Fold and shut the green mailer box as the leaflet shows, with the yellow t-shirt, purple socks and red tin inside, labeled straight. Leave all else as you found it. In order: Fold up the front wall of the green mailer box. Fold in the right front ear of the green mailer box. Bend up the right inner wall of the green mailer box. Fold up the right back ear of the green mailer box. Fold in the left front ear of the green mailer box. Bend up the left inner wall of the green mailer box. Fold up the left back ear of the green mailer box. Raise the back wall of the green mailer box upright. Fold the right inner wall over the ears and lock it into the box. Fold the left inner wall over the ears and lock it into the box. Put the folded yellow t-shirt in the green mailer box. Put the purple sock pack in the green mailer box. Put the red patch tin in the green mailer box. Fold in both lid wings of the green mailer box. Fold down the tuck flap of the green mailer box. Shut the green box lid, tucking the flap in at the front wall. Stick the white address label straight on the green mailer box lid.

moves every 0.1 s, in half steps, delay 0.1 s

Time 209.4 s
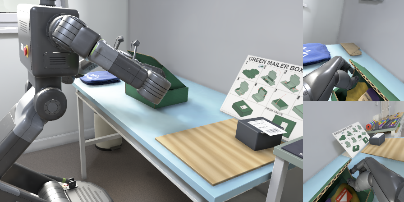C520 R512584570546557568583500444000t518536624i520553626m506545563r490543556l478542551e499570482 L480584619581556515517501402000t519460624i517444626m506455562r490457556l478458551e383593621

R491548491t501514496i503484494e465540473 L489550496
R495530495e477524481 L495532497
Lt497489496
L501506496
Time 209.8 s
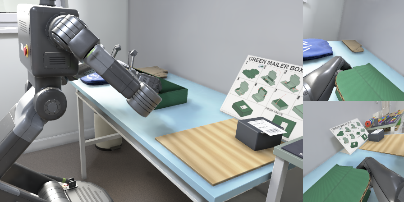C520 R510592569545557569583500445000t517537625i517551626m506545563r490543556l478542551e494576478 L477592619581556514517500401000t518461624i516446625m506455562r490457556l478458551e378593621

Rt500514495
R498502500t500511496i502488495 L499504496t497491497i503513495
R497500496t500504499i501495499 L495502495t499497499i501505498
R497498494498496502500t500499500i500501500e494506487 L491500493498500502500t500501500i500499500
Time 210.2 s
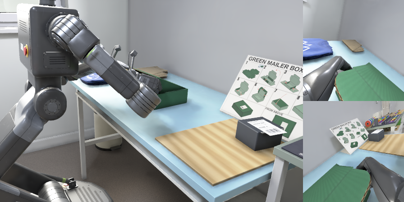C520 R510592568545557569584500445000t517537625i516552626m506545563r490543556l478542551e494576478 L477592619581557514517500401000t518461624i517445626m506455562r490457556l478458551e378593621

R499496492t500498500e489510483 L491498497
R501496494500498500500t500498500i500501500e490510487 L494496501t500502500i500499500
R499492494t500497500i500501500e491510491 L494494501t500503500i500499499
R495490495t500495500i500504499m500500501r500499501l500500501e489512494 L493490497t500506500i499495499m500500501r500501501l500500501
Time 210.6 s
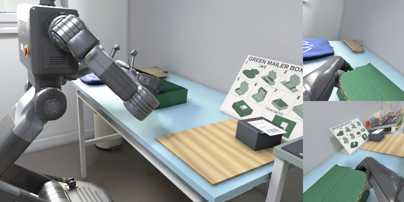C520 R510591567544557569584500446001t517534625i516556627m506545563r490543556l478542551e492578475 L475591619581557514517500401000t518463624i516442626m506455562r490457556l478458551e377593621

R486484490t499491500i499513499m500499505r500498503l500498504e483516495 L487484492t498511500i498489498m500501505r500502504l501502503
R477482485t498488500i498517497m500499504r500496505l500499503e479520493 L479480485t498512501i499487499m500503506l501503504
R482486489t498492500i498516497m500499507r500498506l501498505e483516495 L482486489t498508500m500503506r500501506l500501503
Rt499497500i500505500m500500504r500500504l501500503 Li500497501m500502504r500501504l500501502
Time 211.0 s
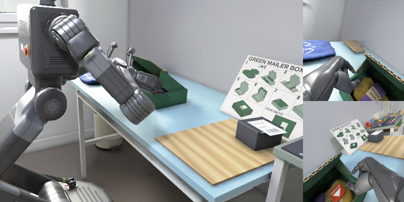C520 R507588564544557569584500446020t516523625i515572624m506543568r490540561l478540555e488581474 L472588617581557514517500401017t516475625i515429625m506457568r490459560l478460555e376594621

Ri500498502m500500506r500501503l500500503 Li500501501m500499505l500500502
Rr500500502l500500502 Lt499501500m500498504r500500502
Ri500497500r500500502 Li500502500m500500502r500500502l500500502
Rr500500502 Lm500499502r500500502
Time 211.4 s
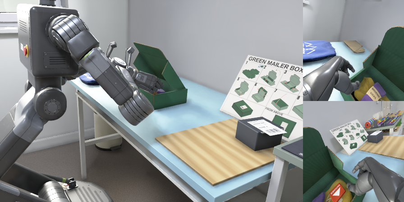C520 R507588565544557569584500446019t515523625i515571625m506543573r490540565l478540558e488581474 L472588617581557514517500401018t515476624i515430626m507457573r490460564l478460557e376594621

Rl501500501 Lr500500502l501500502
L502500500
Rm500500501 Lr500500501
Rl500499501 Ll500500501
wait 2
R507492481500484500500 L482490515500516500500t500505500i500495500
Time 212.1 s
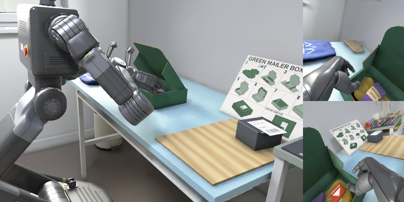C520 R507588565544557569584500446019t515523625i515570625m506543574r490541566l479539560e488581474 L472588617581557514517500401018t515476624i515430625m507456574r490460566l478461559e377594621

R514482461500468500500 L466482530500532500500t500511500i500489500
R516476451500462500500 L459476537502538500500t500515500i500485500
R515474453500462498500 L465476534502540502500t500518500i500483500e406420582
R514472463497464492500 L477482534505538505500t500518500i500483500e423410577
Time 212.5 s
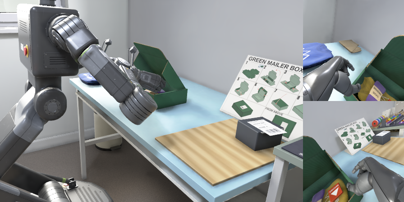C520 R510585557528557577594500465019t515523625i515571625m506543574r490541566l479539560e491568452 L466585622582558497495500400037t515488624i515417626m507456575r490460566l478461559e359582635

R512466476492466487500 L490486536509536509500t500518499i500483499
R510460488491470481500 L500488536512536510500t500515499i500486498
R511458492490472477500 L506492536514534512500
R511458494490472477500 L508492535516534512500
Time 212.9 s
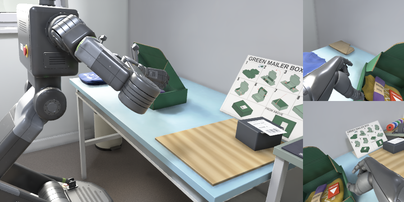C520 R511578553516559579599488489019t515523625i515571625m506543574r490541566l479539560e492553439 L464582628574564479468506405068t515510623i515396624m507456575r490460566l478461559e349564647

R511458494490472477500 L509494533514534512500
R509458492488472476500 L509492533514534512500
R509458492490474475500 L509492533516532512500
R508456497490474477500 L507492533516532514500
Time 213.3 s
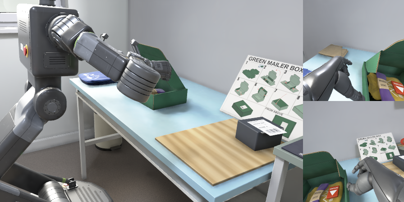C520 R513569551511563577595471511019t515523625i515571625m506543574r490541566l479539560e490542433 L466581635562573470445512417071t515512623i515395624m507456575r490460566l478461559e347552653

R506454499492474475500 L507492533514534514500
R497446509498476472500 L509492533514534512500
R491440518501480469500 L509494531514534512500
R488434524503480469500 L511494531516534512500
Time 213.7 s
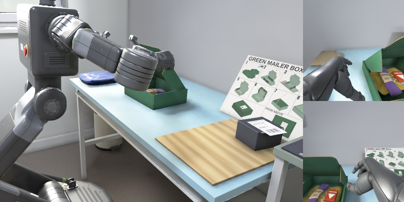C520 R513559552509564576584454529019t515523625i515571625m506543574r490541566l479539560e490536430 L467580642547581465426514435071t515512623i515395624m507456575r490460566l478461559e348544656

R488432528505480469500e511490508 L513494530518534509500
R486434529505482469500 L520498523519534503500
R481438533505484467500 L527502518520532499500
R475454557505492469500 L533504515519532495500
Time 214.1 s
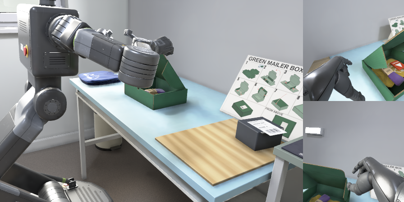C520 R510545558514560579566435538019t515523625i515571625m506543574r490541566l479539560e493536433 L470580648534588466412518457071t515512623i515395624m507456575r490460566l478461559e354543658

R469472582505504469500 L534506513521532493500
R454488592505510471500 L534508513523532492500
R440494591506512473500e544584647 L534508513523532490500
R426496579504512477500e526576652 L534508513521532491500
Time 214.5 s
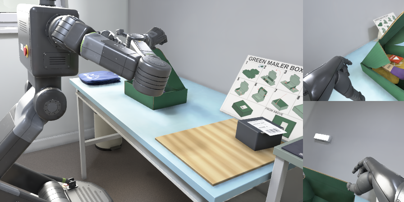C520 R503539575528552580551421534019t515523625i515571625m506543574r490541566l479539560e503552458 L477582651531591472405527482071t515512623i515395624m507456575r490460566l478461559e362547658

R418500570503512481500e508570651 L534506511521532491500
R435516565502510486500e488562628 L534504511523530490500
R459528563502508489500e479550599 L534506511523530490500
R489532542501504494500 L534508509521532491500
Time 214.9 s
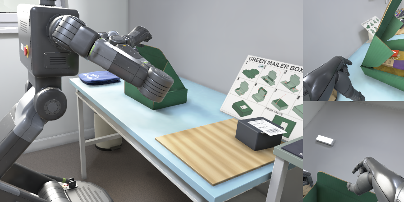C520 R489541591541546579542414529019t515523625i515571625m506543574r490541566l479539560e502565485 L485584654532592479406534508071t515512623i515395624m507456575r490460566l478461559e372551657

R507530521 L536506508523532490500
R518526509 L536504508523532490500
R517522507 L532504507521530493500
R511514504 L519502505514518496500
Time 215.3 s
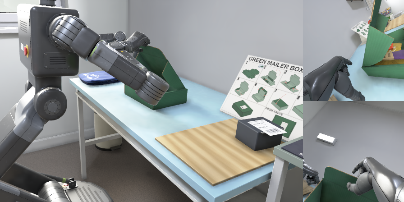C520 R491547596543545578541413528019t515523625i515571625m506543574r490541566l479539560e501568486 L492586657534593485414537535071t515512623i515395624m507456575r490460566l478461559e383554655

hold
hold
hold
Rr500499500
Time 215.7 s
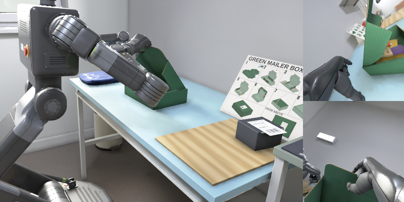C520 R491549597543545578541413528019t515523625i515571625m506543574r490541566l479539560e501568486 L494586657534593487416536541071t515512623i515395624m507456575r490460566l478461559e385554655

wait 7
Rr500500501
hold
L500498498
hold
Rt500502499
Rt500506499i500496500 L508500501506508497500
R502502500 L523504506513522494500
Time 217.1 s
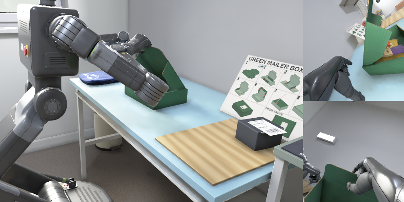C520 R491549597543546578541413528016t516525624i515570625m506543574r490540566l479539560e501568486 L494586658534593488417536543071t515512623i515395624m507456575r490460566l478461559e386554654

R504502499t499503500i500496500 L534504509519530491500
Rt499502500i500496500 L536506510521532491500
Rt500502500i500496500 L536508510523532492500
Rt500503500i500496500 L536506510523532492500
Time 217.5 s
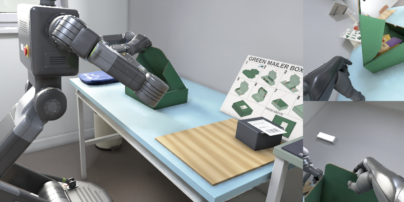C520 R492549597543546578541413528010t515529624i515565625m506543574r490540566l479539560e501568486 L502588661538592493432533565071t515512623i515395624m507456575r490460566l478461559e400553651

Rt500503500i500495500 L535506504523530490500
Rt500503500i500495500 L532510495521530491500
Rt500503500i501495500 L538518472517526493500
Rt500503500i501495500 L549530441512516496500
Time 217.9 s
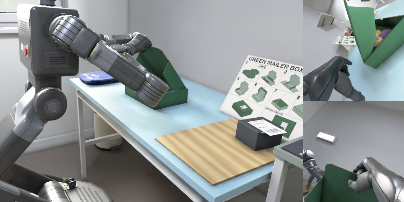C520 R492549597543546578541413528003t515533624i516559625m506543574r490540566l479539560e501568486 L510591660543590497450526582071t515512623i515395624m507456575r490460566l478461559e414549645

Rt500503500i501495500 L558538418508508497500e541512465
Rt500503500i500495500 L557540412e535516464
Rt500503501i499500500 L553534411500500500500e532520462
Rt500503500i500501499 L548534405e530524461
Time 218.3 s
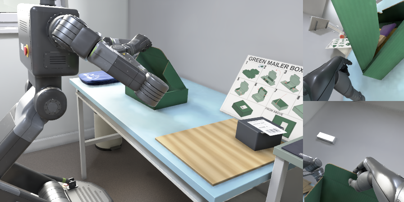C520 R492549597543546578541413528000t515536624i516557626m506543574r490540566l479539560e500568485 L522600642543590499453524585071t515512623i515395624m507456575r490460566l478461559e422553637

R498502498505500495500t500504500 L531522426
R493508495512500486500t500505500 L506508461
R489516492515500477500e485520482 L490500487
R487522492516500475500t500500499r500500499e485520480
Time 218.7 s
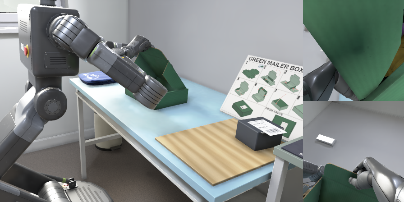C520 R491550596547536580533408522000t515541625i516558625m506543575r490540567l479539560e498571483 L525603632543590499453524585071t515512623i515395624m507456575r490460566l478461559e422556635

R489526494518500473500t501510496i502488496m500500498r500500498l500501498
R493532495518500473500t502519491i504478491m500500497r500500497l501500497
R496536499518498475500t503525488i505473487m500500497r500500497l501501497
R501538504518498475500i505475488m500500497r500500497l501501497
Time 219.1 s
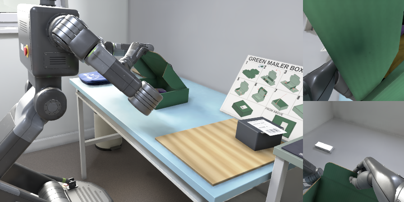C520 R490555594552516584515402510000t516543623i516556625m506543572r490541564l479539557e494576480 L525603632544590499453524585071t514512623i514395624m507456575r490460566l478461559e422556635

R508538509518498473500m500500497r500500497 Li502499500
R514540512518498473500t502522489m500500497r500500497l500500498 Lt503500500
R519540517518498475500m500500497r500500497l500500498 Li504498500
R524540521516498475500e502500536 Lt505500501i505498500
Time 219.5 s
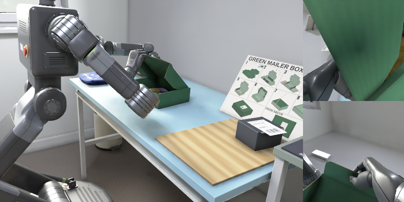C520 R490560595553493584494400495000t516546622i516558625m506544569r490541560l479540554e493578482 L525602632544590499452525584071t512512622i512396624m507456575r490460566l478461559e423556634

R522532521511498480500m500500497r500501497l500501498 Lt506500501i506497500
R514516514 Lt506499500i507497500
Rm500500497r500501497l500501498 Lt506498500
Lt505497500i506498500
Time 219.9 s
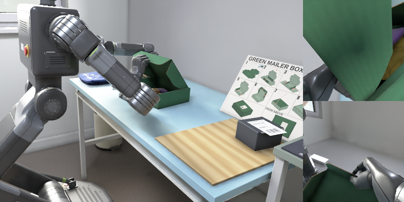C520 R493564597552484584485402490000t515545622i516557625m507544566r490542557l478541552e493578486 L526602633543590498452525584072t516512622i514395624m507456575r490460566l478461559e423556635

Rt504522489m500501498r500501498l500501499
Lt500499500i507498500
Lt501498501
Lt498496501
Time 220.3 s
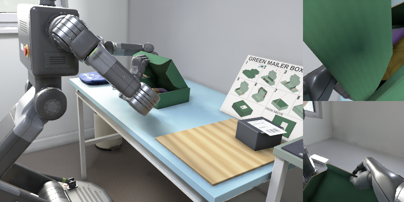C520 R493564597551484584486402490000t515545622i516557625m507545564r490543556l478542551e493578486 L526602632544590498452525584070t518511622i515395624m507456575r490460566l478461559e422556635

Lt501497501
Lt498498500i506498500
R507502503502498498500 Lt499502500
R511504506505494493500 L492504491t498503500i507497500
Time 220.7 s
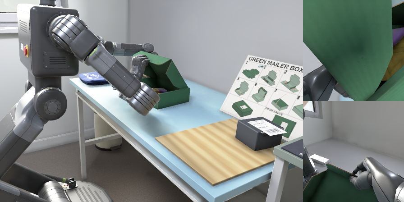C520 R493564597551483584485402490000t515545622i516557625m507545564r490543556l478542551e493577486 L526602632544590498452525584068t517508623i515395624m507456575r490460566l478461559e422556635

R516506512507492491500 L492504489t499504500
R518510511506496489500 L492506489
R513510508505500491500 L490506489t502502500
Rt504523488i505476489m500500499
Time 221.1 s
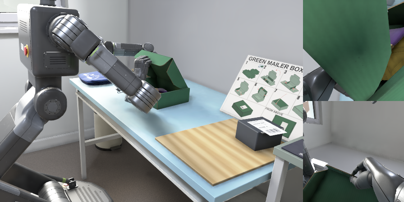C520 R495565598546474585478404483000t515544623i516557625m507545564r490543556l478542551e494577489 L525602632544590498452525584072t514513623i516395624m507456575r490460566l478461559e422556635

Li505497499
R503502504
Li504497499
hold
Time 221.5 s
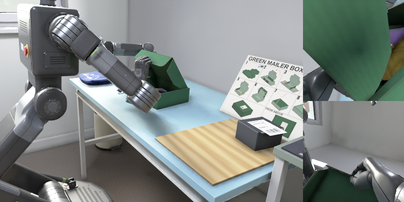C520 R495565599546474585478404482000t515544623i516557625m507545563r490543556l478542551e494577490 L525602632543590498452525584072t515513623i516395624m507456575r490460566l478461559e422556635

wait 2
Lt502499500i504496499
hold
Li503496499
Rt505524487
hold
Lt501501499
hold
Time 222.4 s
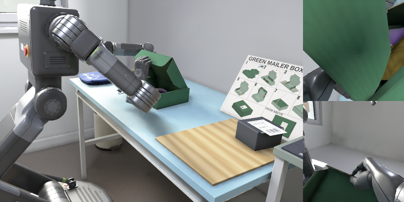C520 R495565599546474585478404482000t515544623i516557625m507545563r490543556l478542551e494577490 L525602632543590498452525584071t516511623i516395624m507456575r490460566l478461559e422556635

Lt501502499
Lt502500500i504496499
Lt502498501
Lt504496501
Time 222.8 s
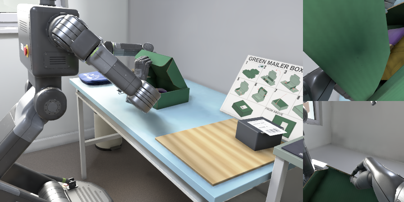C520 R495565599546474585478404482000t515544623i516557625m507545563r490543556l478542551e494577490 L525602632543590498452525584071t517511622i515394624m507456575r490460566l478461559e421556635

Lt503497500
Lt502498500
hold
Lt502500500
Lt502500500
Li503497499
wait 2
Rt506525487i505477490
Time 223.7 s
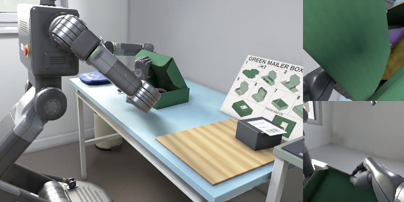C520 R495565599546474585478404482000t515544623i516557625m507545563r490543556l478542551e494577490 L525602632543590498452524584067t517508623i515394624m507456575r490460566l478461559e422556635

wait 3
R498496498489500510500t505523488i504479491
R493492493483500519500t502511496i501490497
R489490492482500525500t500499500i500501500
R486490490482500525500
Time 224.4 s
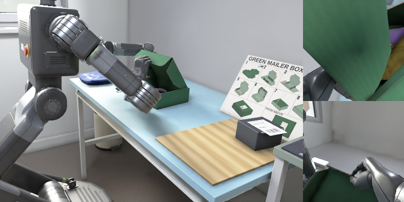C520 R494564598548484586486402489000t515543623i516557625m507545563r490543556l478542551e494576485 L525602632543590498452524584068t517508623i515394623m507456575r490460566l478461559e422556635

R486488490480500526500t500499500i500501500
R484484488480500526500t500498500i500501500
R479482485480500527500t500496500i499502499 Li503499499
R477482483482500527500t500487501i499509499m500499505r500498504l501498503e501496480 Li502500500
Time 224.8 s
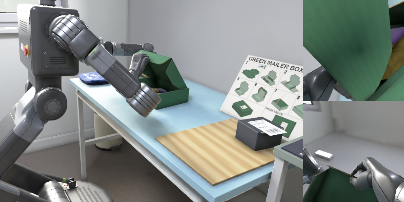C520 R492563596549503587502400502000t515542623i516561626m507545563r490543556l478542551e494576480 L525602631543590498452524585068t518508623i516393623m507456575r490460566l478461559e421556635

R470482478482500525500t500481501i500515499m500499504r500499504l500499503 Li501502501
R463480473483500523500t500482501i500517499m500499507r500498507l500499504 Lt499500500i501504502
R454482467483500521500i500508500m500500506l500499502 Li500506502
R450482467483500521500i500499500m500500506r500500504l501498504 L498502498i500507502
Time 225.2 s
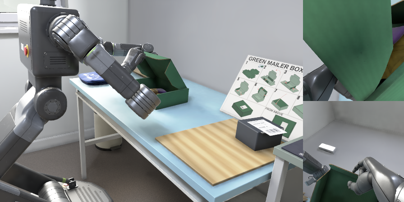C520 R486560592547523585521403515020t515525624i515576625m507544568r490541560l478541554e493576476 L525602631543590498453525585068t518508623i517393623m507456575r490460566l478461559e421557635

R467464497487500518500t500498500i500495501r500500502e507500531 Li500507502
R487440534490500516500r500500502e520488572 Li501506502
R499428555490500514500m500500501r500500502l500500502e525480591 Li501506502
R496430551490500512500e520476590 Li501505501
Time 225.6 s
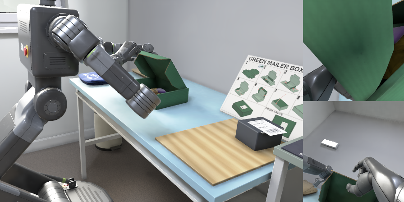C520 R479551593542539582535410525024t515520624i515575625m507544573r490540565l479539558e495575487 L525602631543590498453525585065t517508623i516400625m507456575r490460566l478461559e421557635

R495458529493500507500t500499500r500500501 Lt498503501
R495482509
Lt498503500i500502501
hold
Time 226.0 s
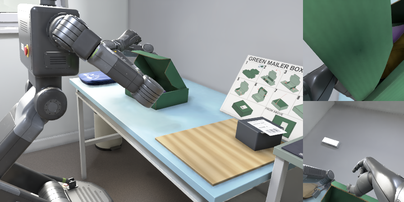C520 R479544598540545580539413529025t515519624i515575625m507544574r490541566l478539559e497573494 L524603631543590498453524585066t516511623i516403626m507456575r490460566l478461559e421557635

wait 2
Li501501500
Li501500500
Li501499500
hold
Li501499499
Li501499499
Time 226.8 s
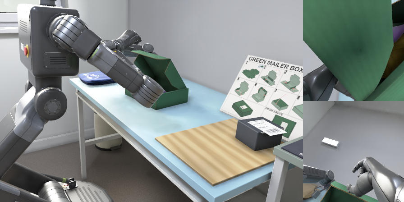C520 R479544598540545580539413529025t515519624i515575625m507544574r490541566l478539559e497573494 L525603631543590498453524585067t515512623i516403626m507456575r490460566l478461559e421557635

Li500498499
hold
Li500499500
hold
Li500501501
Li500502501
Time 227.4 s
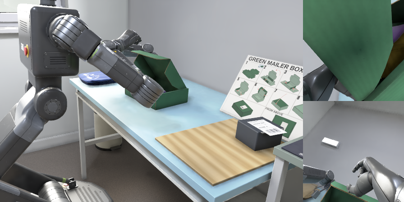C520 R479544598540544580539413529025t515519624i515575625m507544574r490541566l478539559e497573494 L524603631543590498453524585068t515512623i516402625m507456575r490460566l478461559e421557635

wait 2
Li501500500
hold
Li500499499
Li500499499
Li500498499
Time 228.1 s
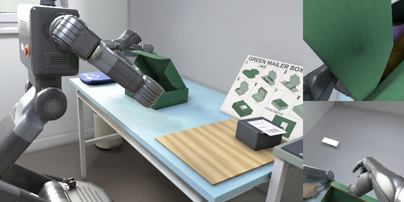C520 R479544598540545580539413529025t515519624i515575625m507544574r490541566l478539559e497573494 L525603631543590498453524585067t515512623i515403626m507456575r490460566l478461559e421557635

hold
Li500499500
Li500501501
Li500502501
Li500503501
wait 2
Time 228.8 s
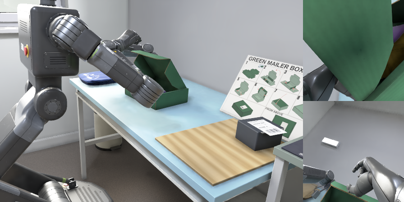C520 R479544598540544580539413529025t515519624i515575625m507544574r490541566l478539559e497573494 L525603631543590498453524585067t515512623i516403626m507456575r490460566l478461559e421557635

Li501500500
hold
Li501499500
hold
Li500499500
Li500499499
Li500499499
Li500498499
hold
Li500499500
Li500501501
Li500502501
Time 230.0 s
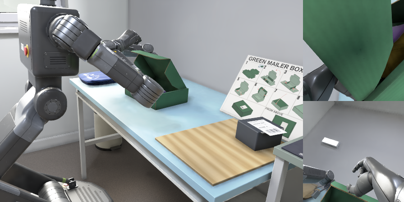C520 R479544598540545580539413529025t515519624i515575625m507544574r490541566l478539559e497573494 L524603631543590498453524585068t515512623i515401625m507456575r490460566l478461559e421557635

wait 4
Li501500500
hold
Li501499500
hold
hold
R516496512495500507500 L496498501500498500500
R544490532487498520500 L494498503500496500500i500499499
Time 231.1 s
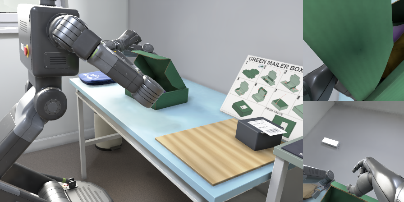C520 R479545598540545580540413529025t515519624i515575625m507544574r490541566l478539559e497572495 L525603631543590498453524585068t515512623i516402626m507456575r490460566l478461559e421557636

R562494545482498527500e528454524 L493498505502494500500
R566504548482500525500e526456522 L493498505500494500500
R560514543483500521500 L495498505500496500500i499495499
R546522533488500516500 Li499494499
